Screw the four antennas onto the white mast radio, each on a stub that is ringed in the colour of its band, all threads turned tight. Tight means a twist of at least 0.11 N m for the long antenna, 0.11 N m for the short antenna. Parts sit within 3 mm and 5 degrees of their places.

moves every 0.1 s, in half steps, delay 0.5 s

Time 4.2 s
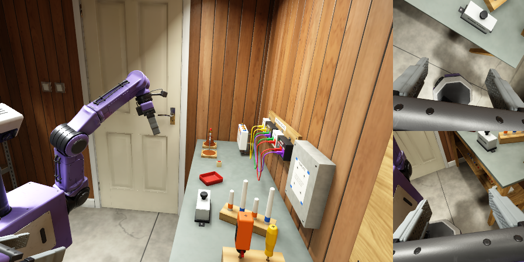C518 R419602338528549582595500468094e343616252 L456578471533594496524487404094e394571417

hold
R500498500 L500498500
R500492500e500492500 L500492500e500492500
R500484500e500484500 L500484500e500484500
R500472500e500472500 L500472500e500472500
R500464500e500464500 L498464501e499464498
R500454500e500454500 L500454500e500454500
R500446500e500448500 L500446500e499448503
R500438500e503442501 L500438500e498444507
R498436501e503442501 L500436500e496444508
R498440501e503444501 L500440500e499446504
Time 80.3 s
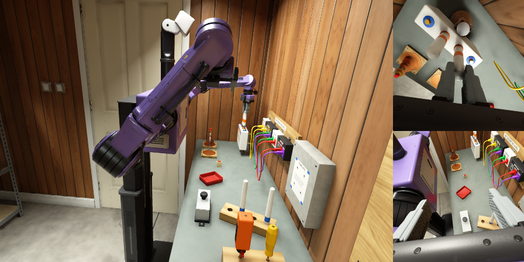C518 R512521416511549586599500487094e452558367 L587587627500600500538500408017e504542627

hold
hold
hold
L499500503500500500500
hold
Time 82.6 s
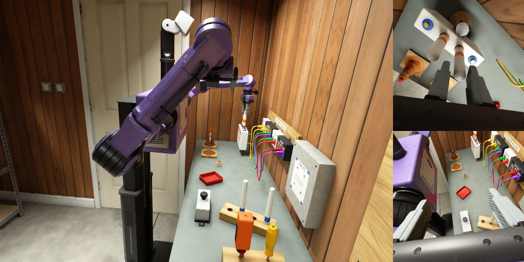C518 R511520417511549586599500487094e452558367 L587588628500600500550500414029e503542627

L500498500501356502500e501486496
L500500500501356502500
L498500501500356500500
L500500500500356500500
L500500500500356500500
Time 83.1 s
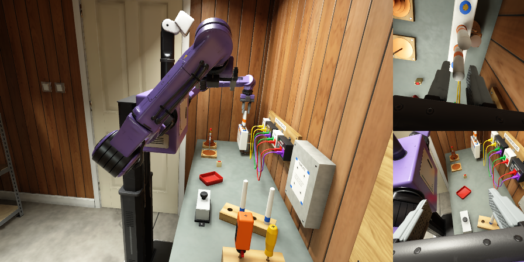C518 R511520417511549586599500487094e452558367 L587587628500600500600500500029e503539626

L500500500500356500500
L500500500500356500500e501472489
L500498500500356500500
L500500500498356501500
L500500500498356501500e502464480
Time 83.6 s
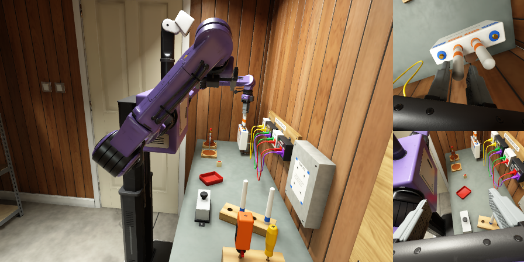C518 R512520417511549586599500487094e452558367 L587587628500600500559500581029e503536625

L500500500500356500500
L500498500500356500500e505464477
L500498500500372500500
L498500501500416500500
L498500501500460500500
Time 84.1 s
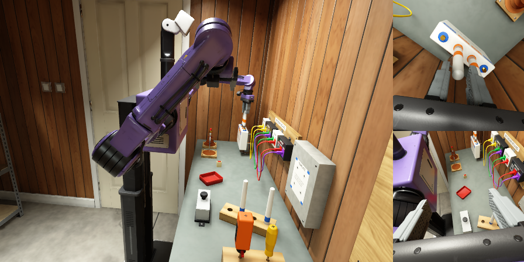C518 R511520417511549586599500487094e452558367 L587588627500600500450500587029e503529622

hold
L500500500500498500471
hold
hold
hold
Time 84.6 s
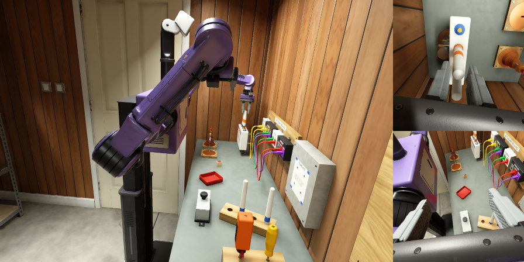C518 R511520417511549586599500487094e452558367 L587587627500600500401500517029e504521618

L498500501500518500500
L498500501500560500500
L500500500500604500500e493534523
L498500501500632500500
L498500501500642500500
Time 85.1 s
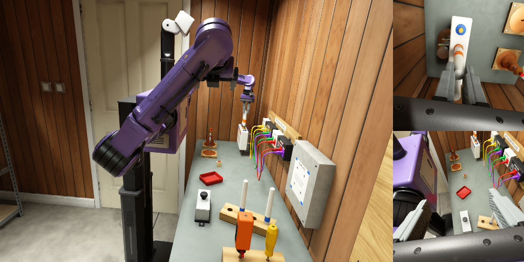C518 R512520417511549586599500487094e452558367 L587587627500600500401500515017e504520617

L498500501500644500500e495544523
L498500501500644500500
L498500501500644500500
L498500501500644500500
L498500501500644500500e498532513
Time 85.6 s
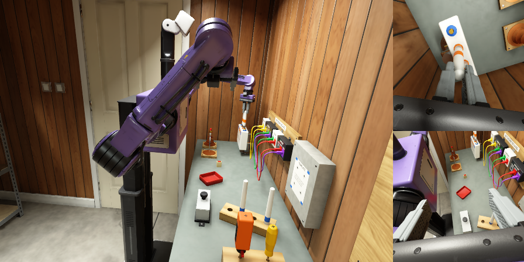C518 R512520417511549586599500487094e452558367 L587587627500600500425500566017e504525620

L498500501500644500500
L497500503500644500500
L497500503500644500500
L497500503500644500500
L497500503500644500500
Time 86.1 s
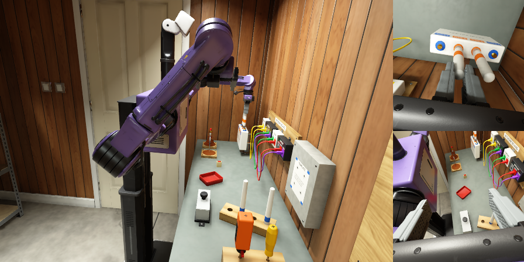C518 R512521417511549586599500487094e452558367 L587588627500600500520500598017e503532624

L499500503500644500500e501520504
L499500504500644500500
L499500504500644500500
L499500504500644500500
L499500504500644500500
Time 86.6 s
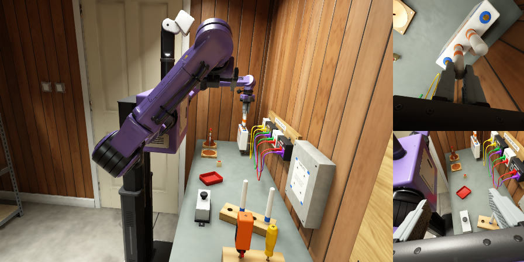C518 R512521416511549586599500487094e452558367 L587588627500600500595500532017e503537626

L499500504500644500500
L499500504500644500500
L501500504500644500500
L501500502500644500500
L501500502499626498500
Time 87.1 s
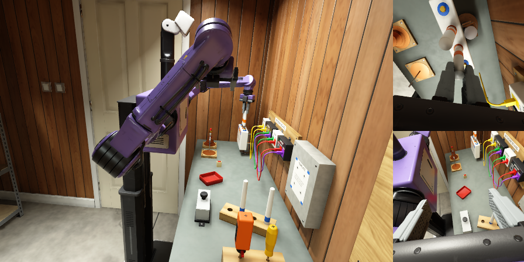C518 R512521416511549586599500487094e452558367 L587588627500600500575500434017e503541626

L501500502500584500500
hold
hold
hold
L501500502500500500500
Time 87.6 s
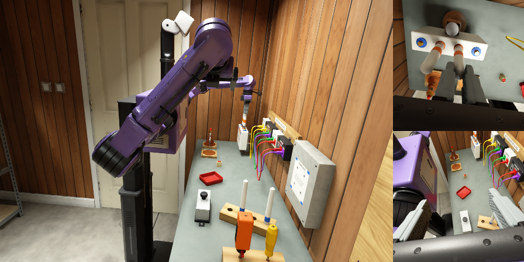C518 R511521416511549586599500487094e452558367 L587588627500600500491500400017e503543627

hold
hold
L501500502500498500512
hold
L500500500500496500500
L499498498500462500500
